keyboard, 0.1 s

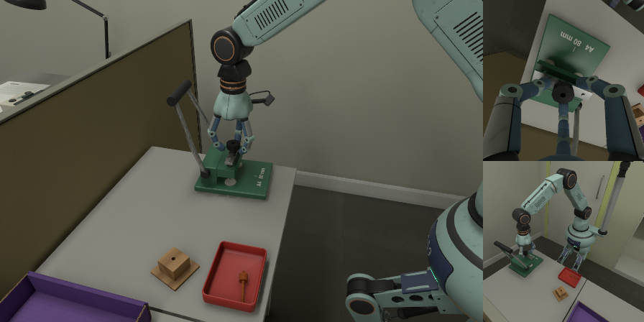R -19 443 714, 0 100 1, -30 0 -95, 46, tips 0 -31 147, 27 16 146, -26 15 146. Base. Camera 557, 0 57 82, 100 0 0

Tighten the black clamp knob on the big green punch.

> q13
